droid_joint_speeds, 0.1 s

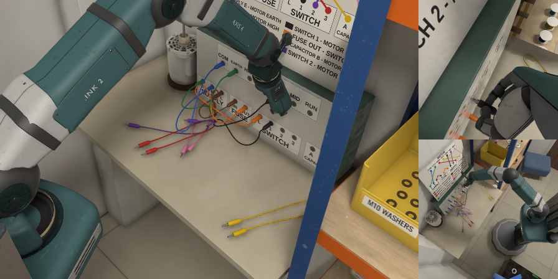R joints 29 54 79 28 105, 665 -302 976, 63 32 -71, -38 -68 -64, 0, tips 19 36 106, 19 56 108, 7 46 63. Torso joints 759. Base. Camera -258 -393 1717, 69 19 -70, 27 -96 1

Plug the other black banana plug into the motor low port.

[-0.01, 0.02, -0.07, 0.05, 0.01, 1.00, 0.003, -0.020, 0.010, 0.001, 0.020, 0.010, 0.000, 0.000, 0.000, 0.000, 0.000, 0.000, 0.00]
